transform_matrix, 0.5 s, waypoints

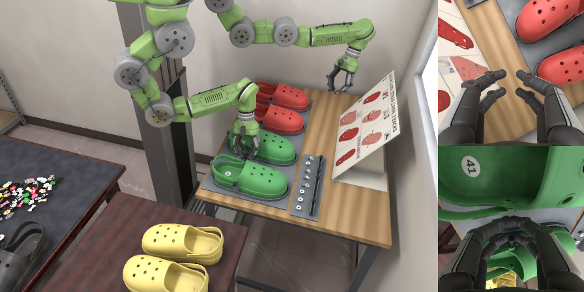R 298 -125 54, 11 -21 -97, 99 1 11, 0, tips 18 -7 146, 18 6 146, -18 14 146, -18 -12 146. L 572 289 151, -21 -28 -94, -88 46 6, 16, tips 18 16 147, 18 -16 146, -18 -16 147, -18 16 147. Base. Camera 534 -1012 898, -28 70 -66, 94 34 -3
right matrix: 0.014 0.994 0.108 0.298 0.979 0.009 -0.206 -0.125 -0.205 0.109 -0.973 0.054; gripper: 0.000; thumb: 0.018 -0.007 0.146; index: 0.018 0.006 0.146; middle: -0.018 0.014 0.146; ring: -0.018 -0.012 0.146
left matrix: -0.417 -0.884 -0.210 0.572 -0.841 0.463 -0.280 0.289 0.345 0.059 -0.937 0.151; gripper: 0.016; thumb: 0.018 0.016 0.147; index: 0.018 -0.016 0.146; middle: -0.018 -0.016 0.147; ring: -0.018 0.016 0.147
base: 0.000 0.000 0.000

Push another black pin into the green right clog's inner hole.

right matrix: 0.014 0.994 0.109 0.297 0.979 0.009 -0.204 -0.124 -0.204 0.110 -0.973 0.052; thumb: 0.018 -0.005 0.145; index: 0.018 0.002 0.144; middle: -0.018 0.009 0.145; ring: -0.018 -0.007 0.144
left matrix: -0.417 -0.884 -0.211 0.571 -0.841 0.463 -0.280 0.289 0.345 0.061 -0.937 0.151; gripper: 0.015; index: 0.018 -0.016 0.147
